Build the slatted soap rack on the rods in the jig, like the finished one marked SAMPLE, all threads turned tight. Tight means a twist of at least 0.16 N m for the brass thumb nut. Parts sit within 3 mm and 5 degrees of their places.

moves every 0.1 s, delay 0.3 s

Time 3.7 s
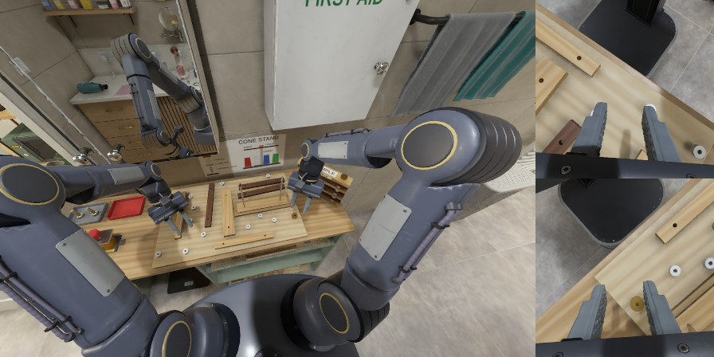C550 R519643334484594470412500548033e551538297 L416655317537585463430500429034e402551284

R480513501494516506500 L477515502494492492500
R481513501495516506500 L485511501496495495500
R481514501495517507500 L494507499498497497500
R482514501495517507500 L501504497
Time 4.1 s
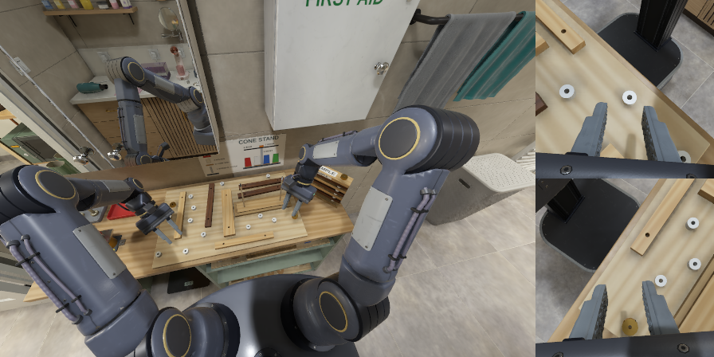C550 R511649335469589466426500567033e550541304 L404665315555574461442500418034e392564291

R481514501495517507500 L503503497
R481513501496517507500 L503501498
R481513501497517508500
R481514501498516508500
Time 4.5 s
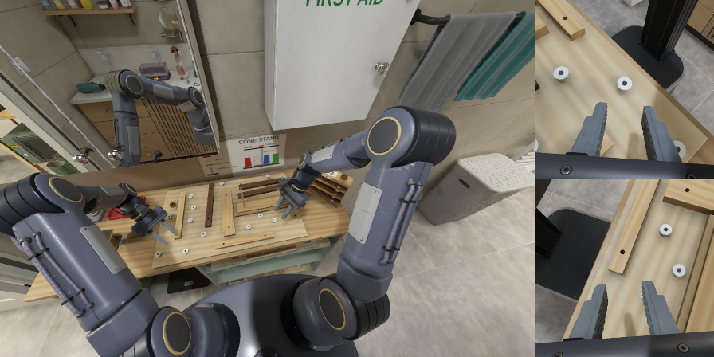C550 R503654335455583468442500582033e550544309 L401668315559571461445500416034e390568292

R480515502498516508500
R478516501498515507500
R478516500498511505500
R480515498499506503500
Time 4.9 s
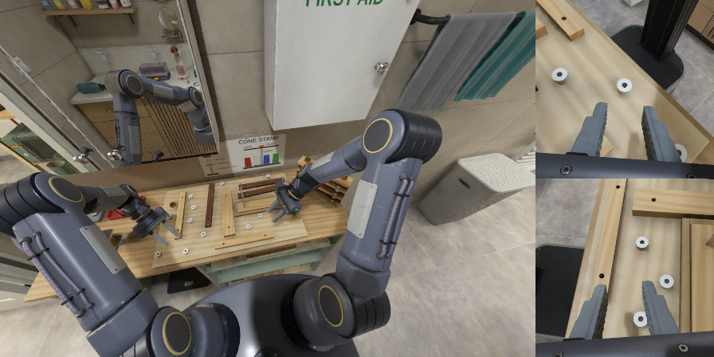C550 R495660336440576476463500593033e552549314 L402669315559571461445500416034e390568292

R486510498500503502500
R493505499
R498501499
hold
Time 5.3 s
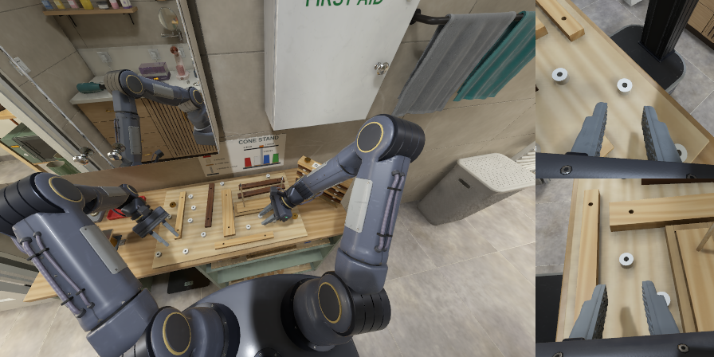C550 R486667336432571484478501598033e553556321 L402669315559571461445500416034e390567292

hold
hold
hold
hold
R501499499
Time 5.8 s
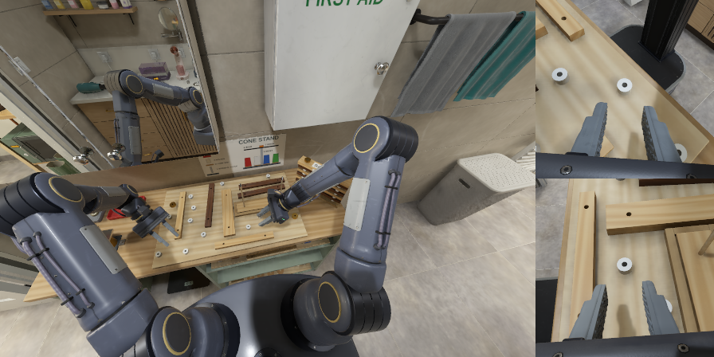C550 R484669336431571485479500598033e553557323 L402669315559571461445500416034e390567292

R501499498 L501499499
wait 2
L500499499
R500499499 L501499499
R495500499 L505500496
R489502498 L510502493
R479506495 L519505488
R472509493 L525509484
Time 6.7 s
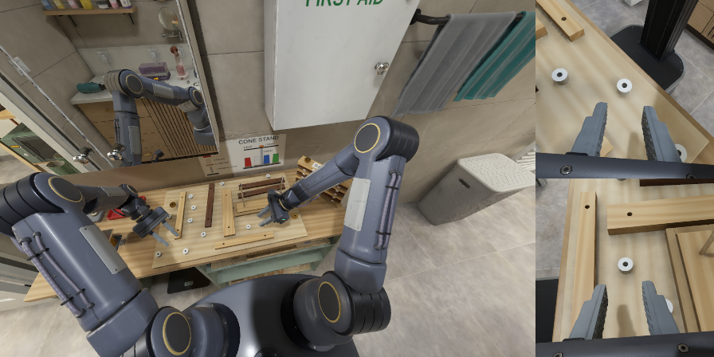C550 R484668336431571485480500598033e553557323 L402669315559571461445500416034e391567292

R473513493 L524512484
R480515495 L518515488
R489515498 L511515493
R495514499 L505514496
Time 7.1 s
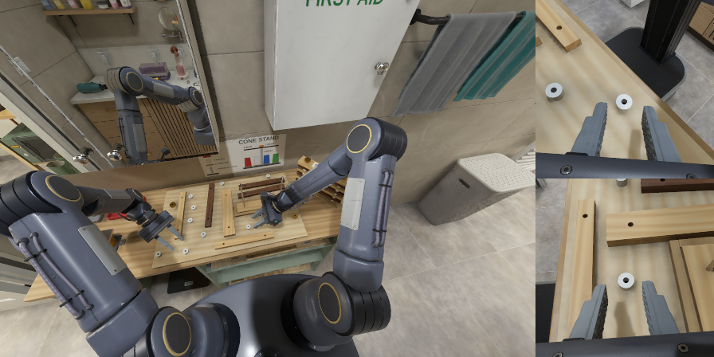C550 R475672334431571485479500598033e548562327 L410672310559571461445500416034e392565291

R499510499 L501510498
R501505499 L500505499
R501501499 L500502499
hold
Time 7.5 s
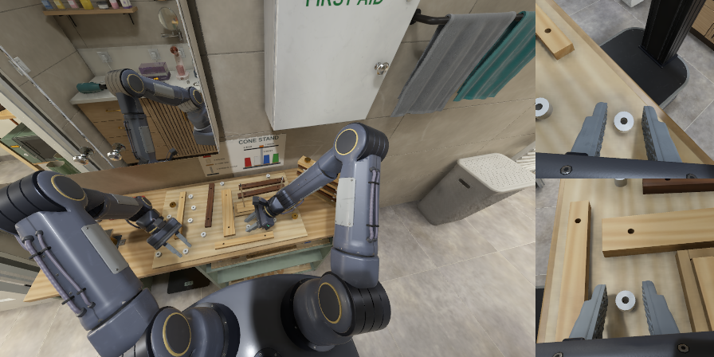C550 R470678333431571485479500598033e547568332 L414678307559571461445500416034e391568293

hold
R501500499500500500477 L501499499500500500477
hold
hold
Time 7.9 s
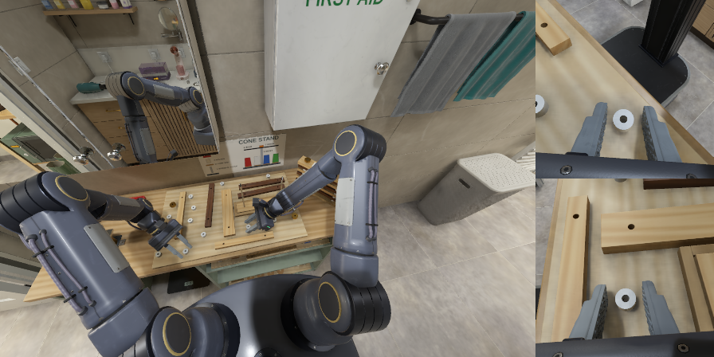C550 R470679333431571485479500598033e548568332 L414679307559571461445500416034e391569294

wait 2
L500500500
hold
R500499500501500500492 L500500500500500500492
hold
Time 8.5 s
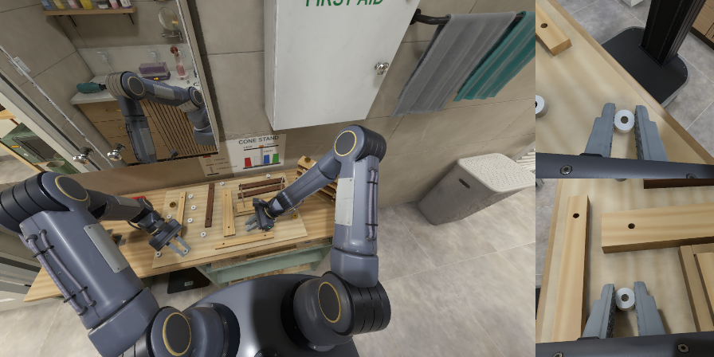C550 R470679333431571485479500598017e548568332 L414679307559571461445500416019e391569294

R500500499500500500500
hold
R500499499 L501499499
R501495499 L501496499
R502489500 L501490500
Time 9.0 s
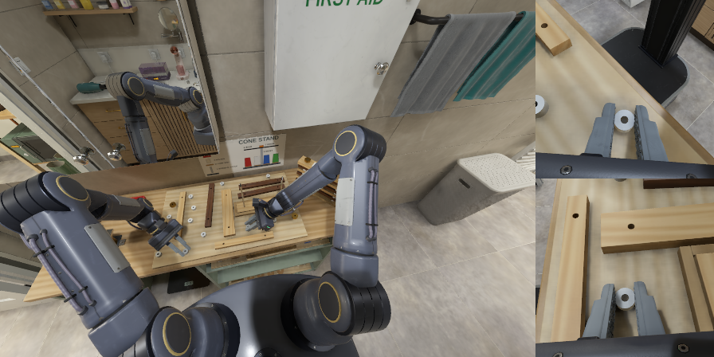C550 R470679333431571486479500598017e548569332 L414679307559570461445500416019e391569294

R506479502 L504481503
R513469506500502500500 L508472508500498500500
R524463513500506500500 L517467518500494500500
R534462520500511500500 L524466526500489500500
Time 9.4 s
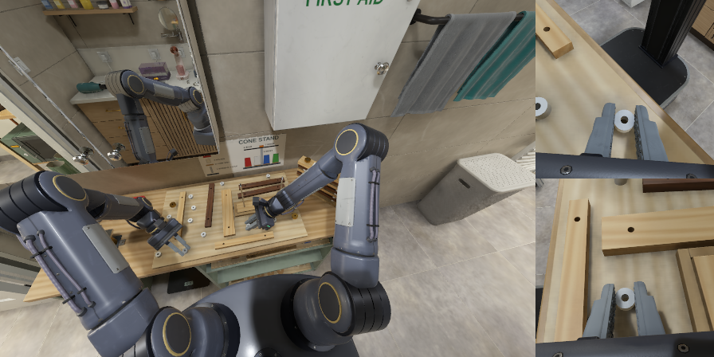C550 R471674334431571486479500598017e548564329 L414675308559571461445500416019e392566292

R539462523500514500500 L530466532500485500500
R540463523500514500500 L531467534500482500500
R539464523500514500500 L530468533500482499500
R540464524500514500500 L529469533500482499500
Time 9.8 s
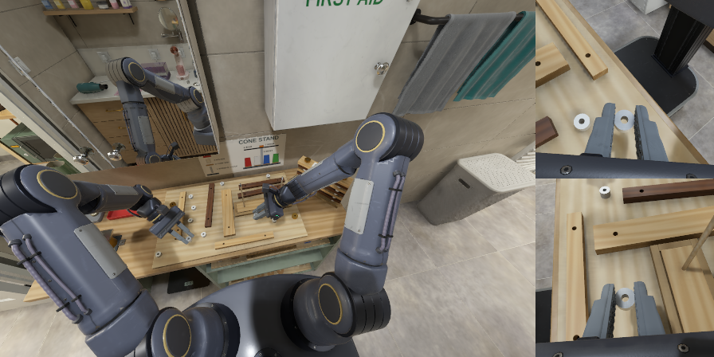C550 R483659341430571495493500600017e554550315 L423662318564571470457500409019e397558289

R540463524500515500500 L529468534501482500500
R541463524500515500500 L530468534501481500500
R539464524500514500500 L529468533500481500500
R537465525501512500500 L529468534500482500500
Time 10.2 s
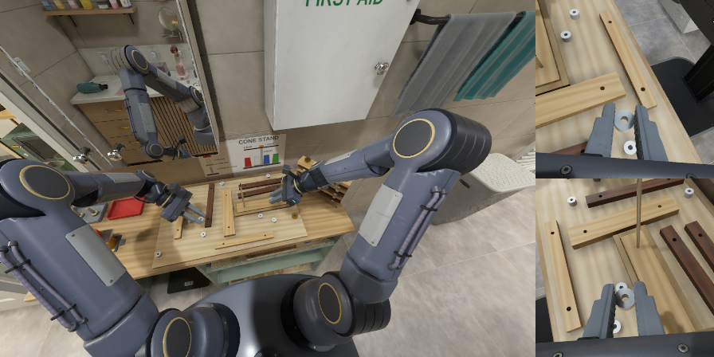C550 R500644352430571510514500599017e560541300 L435649332569571487482500402019e402551285

R525475520500508500500 L529469534501483500500
R512485516500504500500 L530471533501483500500
R499495510 L529478527500487499500
R493500505 L526486520500493499500
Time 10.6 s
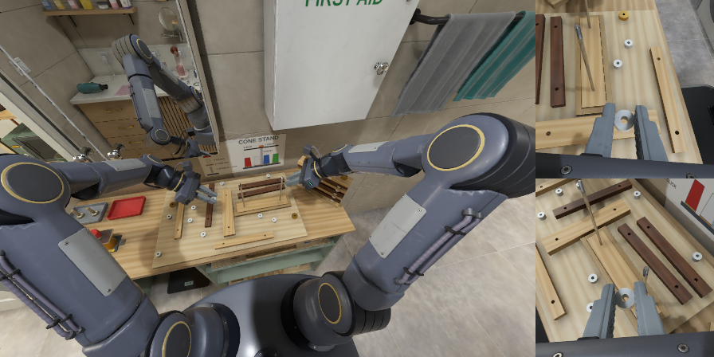C550 R514631361433571521530500595017e562538290 L447636347570571505508500400019e408546282

R493502502 L521495512
R495502501 L515501505501499500500
L509503501
L505502500
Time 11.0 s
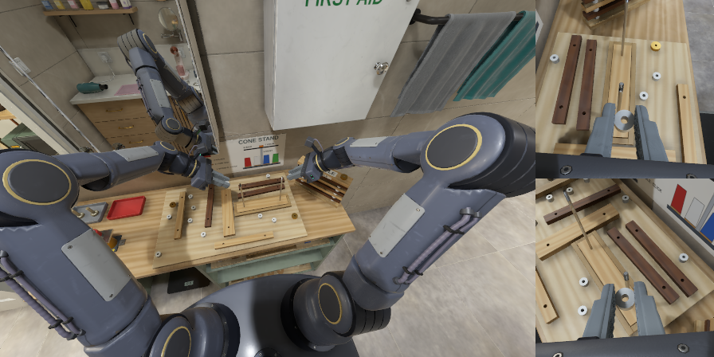C550 R513630365433571522531500595017e561538292 L458629356569571514520500402019e413545282

hold
hold
hold
hold
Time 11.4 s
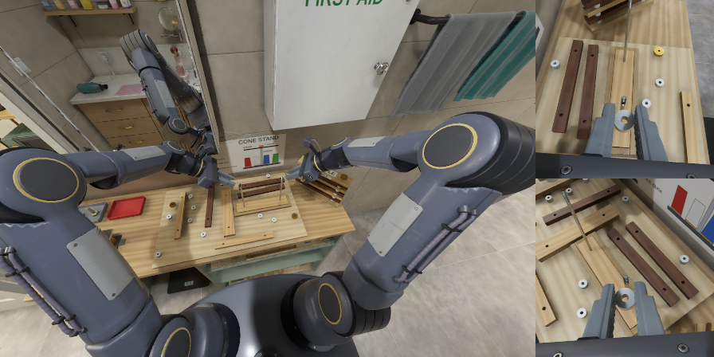C550 R512630365433571522531500595017e561538292 L461630357569570515521500402019e414545283

hold
hold
L499499499
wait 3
R495499501 L505500500
R490500502 L510500501
R486500504 L515500502
R486500504 L515500503
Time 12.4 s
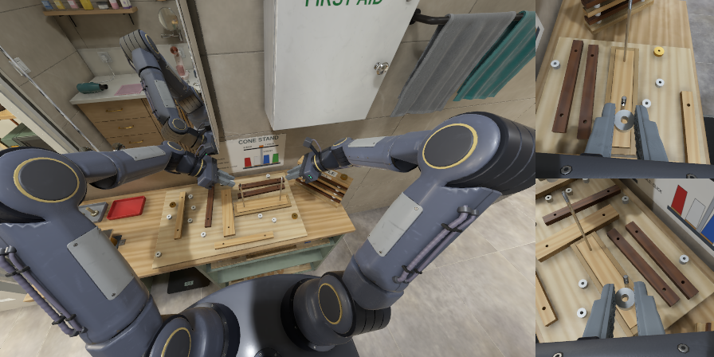C550 R512630365433571522531500595017e561538293 L461630357569570515521500402019e414545284

R488500503 L512500502
R492500501 L508501501
R496501500 L503501500
R499502500 L501503499
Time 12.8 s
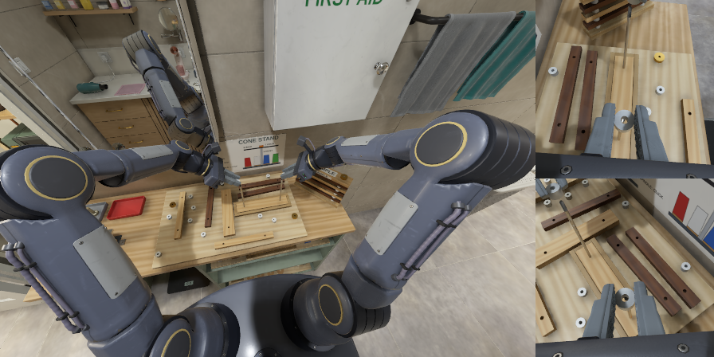C550 R506631367433571522531500595017e559539295 L467631358569571514520500402019e416545285

R500504499 L500504499
R500505499 L500505499
R500504499
hold
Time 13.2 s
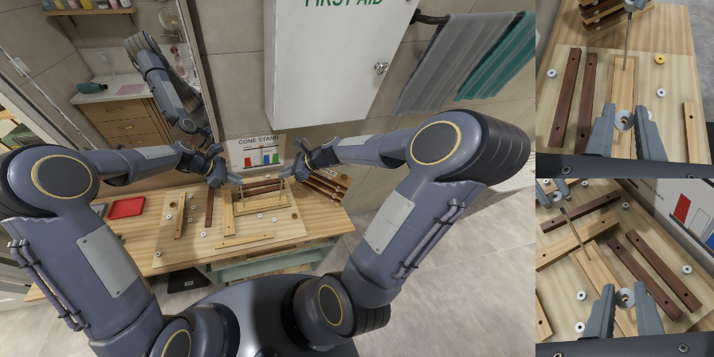C550 R506632367433571522531500595017e559539296 L468632358569570515520500402019e417546286

L500500498
hold
R500500498 L500500499
R500505498 L500505499
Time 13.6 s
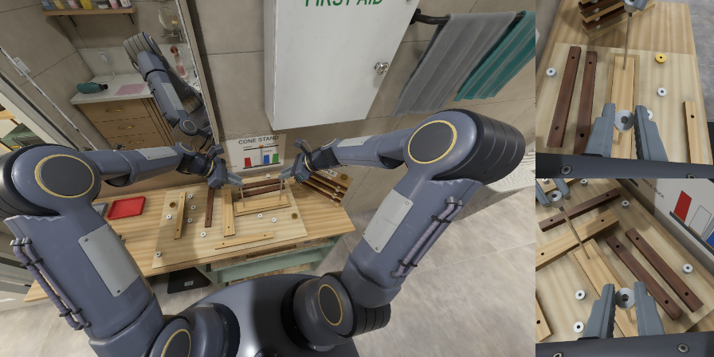C550 R506633367433571522531500595017e559540297 L468633358569570515521500402019e417546287

R500512499 L500512499
R500525499 L500526499
R500537499 L500537499
R500545499 L499545499
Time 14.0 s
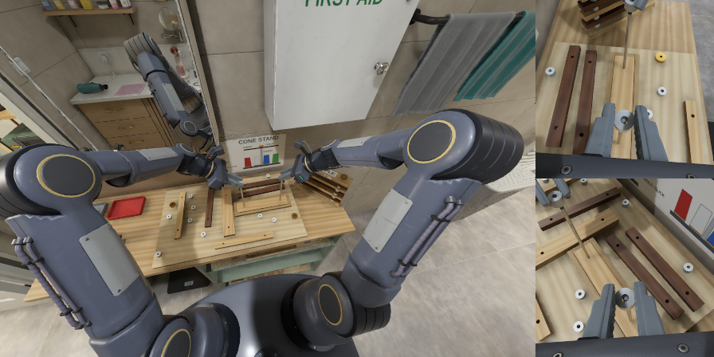C550 R506635367433571522531500595017e559540298 L468636358569570515521500402019e416547288

R500545500 L499545499
R500546499 L500547499
R500545499 L500545499
R501543498 L499543499
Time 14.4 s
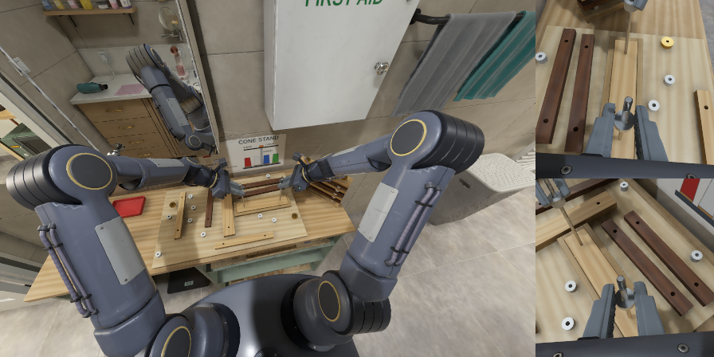C550 R506653367433571522531500595017e560548310 L468653358570570514520500402019e414555297

R501538499 L500537499
R500525499 L500525499
R500514499500500500514 L499514499500500501514
R500504499
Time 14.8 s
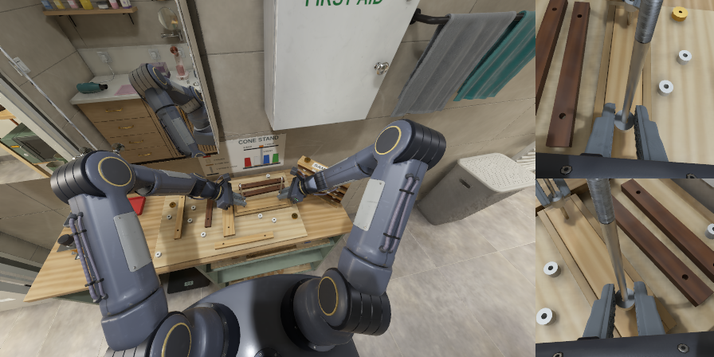C550 R506669367433571522531500595017e563557319 L468669358570570514520500402019e412564303

R500501499 L500501499
hold
hold
hold
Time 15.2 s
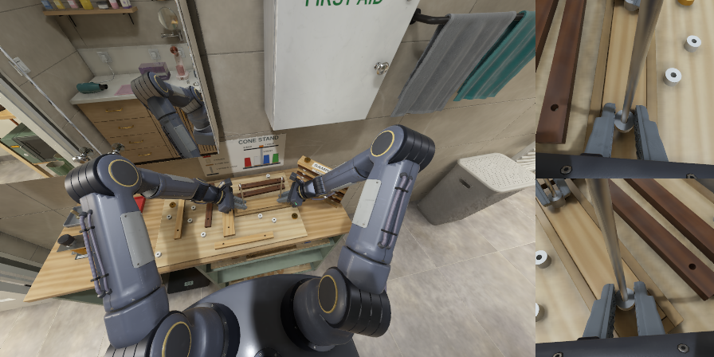C550 R506674367433571522531500595017e565563323 L468675358569571514520500402019e411569307

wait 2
L499499499
L496497498
L490494496
L478489492
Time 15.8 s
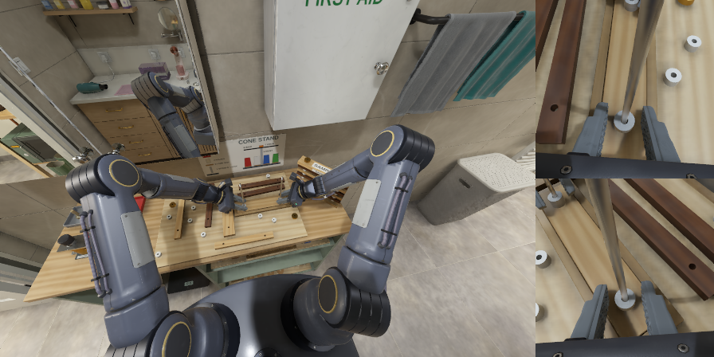C550 R506674367433571522531500595031e565563324 L468675358569571514520500402033e411569307

L465485487
L455487480500502501500
L450491473499503502500
L449496470499504502500
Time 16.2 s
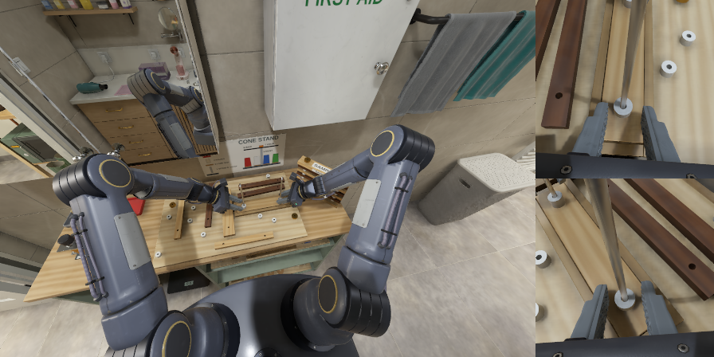C550 R506674367433571522531500595031e565563323 L462672356569571514520500402033e409567304

L448497468499505503500
L449498469500506503500
L450498469500506504500
L449498469499506504500
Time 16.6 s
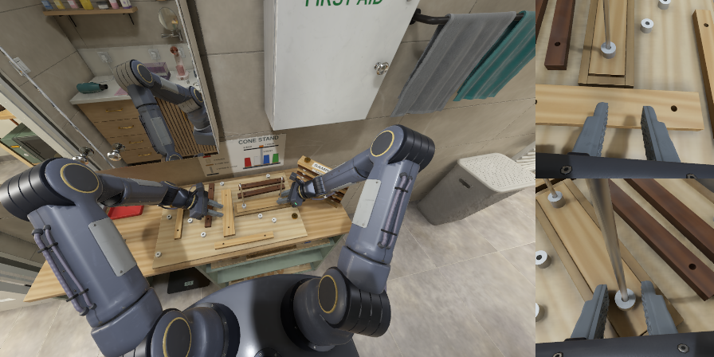C550 R506674367433571522531500595031e565563324 L441669346568573511516500401033e401562295

L449498469499505504500
L450498470499505503500
L449498469500506503500
L448498469500506504500
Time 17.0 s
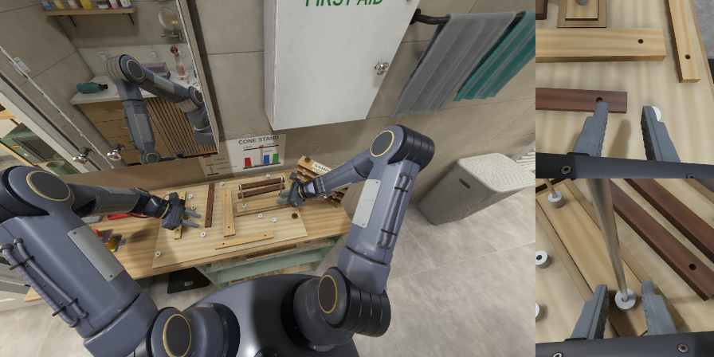C550 R506674367433571522531500595031e565563324 L417668332564577505507500400033e394558286

L449498469500505504500
L450498469500505504500
L451498470500505503500
L456499472500504502500
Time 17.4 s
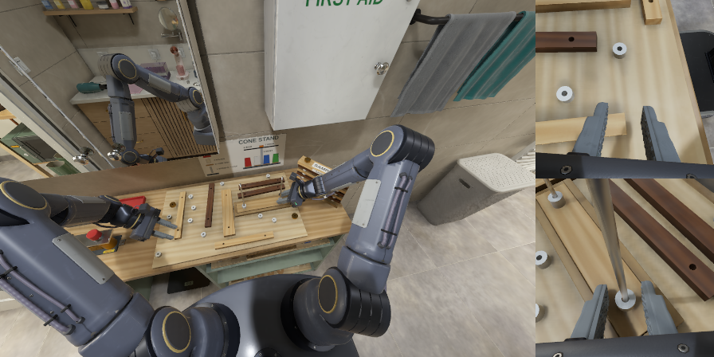C550 R506674367433571522531500595031e565563324 L396667319560580500500500400033e389558280

L466501477
L482504485500501501500
L496506492
L503505497
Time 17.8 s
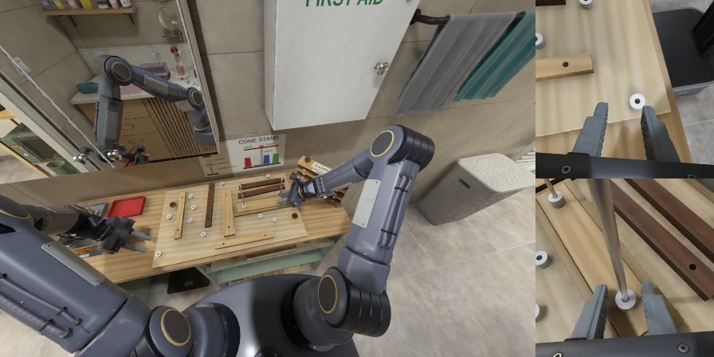C550 R506674367433571522531500595031e566563324 L380667309558581497495500400033e385560277

L503502499
hold
hold
hold
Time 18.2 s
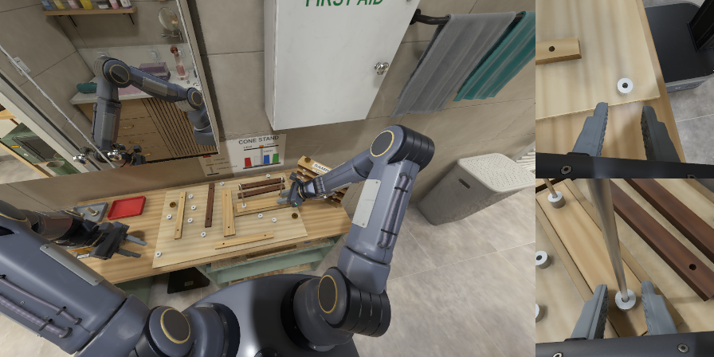C550 R506674367433571522531500595031e565563324 L377669306557582497494500400033e383561276

hold
hold
L502499500
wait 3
R503498498 L507502498
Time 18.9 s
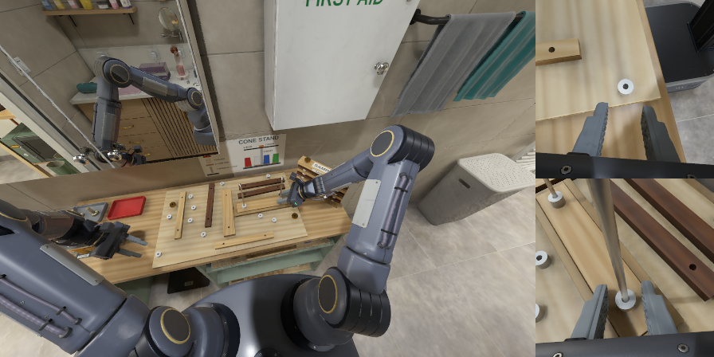C550 R506674367433571522531500595031e565563324 L378669306557582497494500400033e383561276

R507495497500500500508 L515505498
R514489494500499499500 L524510497
R520483490500496499500 L527515497
R518478487500490498500 L520518498
R514478485499485496500 L511518499
